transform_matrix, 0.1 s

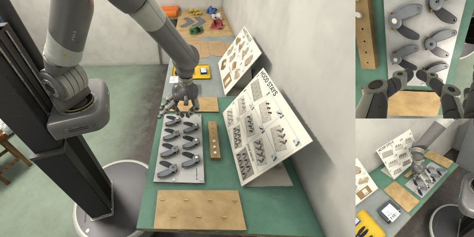R 488 -41 897, -4 1 -100, -95 32 4, 4, tips 0 -15 176, 30 119 162, 0 13 178, -30 117 163. Base. Camera 307 -674 1485, 16 71 -68, 96 -27 -6
matrix: -0.316 -0.948 -0.036 0.488 -0.949 0.316 0.009 -0.041 0.003 0.037 -0.999 0.897; gripper: 0.004; thumb: 0.000 -0.015 0.176; index: 0.030 0.119 0.162; middle: 0.000 0.013 0.178; ring: -0.030 0.117 0.163
base: 0.000 0.000 0.000

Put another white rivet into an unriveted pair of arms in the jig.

matrix: -0.318 -0.948 -0.030 0.519 -0.948 0.317 0.010 -0.095 0.000 0.032 -0.999 0.905; gripper: 0.019; thumb: 0.000 -0.023 0.176; index: 0.030 0.124 0.157; middle: 0.000 0.020 0.178; ring: -0.030 0.124 0.157
